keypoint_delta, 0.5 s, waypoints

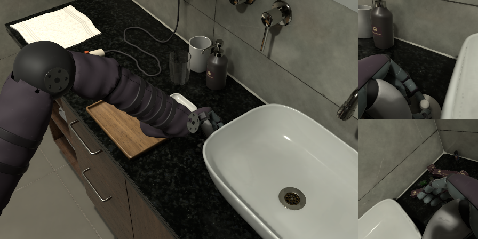R 318 634 296, 7 53 84, 93 27 -24, 114, tips 15 -24 137, 21 109 141, 4 109 141, -13 110 136, -28 111 118. L 131 870 766, 66 74 -11, -17 0 -99, 1, tips 15 -29 139, 15 -55 140, 7 -35 76, -9 -33 66, -22 -32 60. Camera 894, 0 72 70, 100 0 0

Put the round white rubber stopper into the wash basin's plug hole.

R500499500 L492461509502500504501500495t500496499i500504499m500499494r500499496l500499496
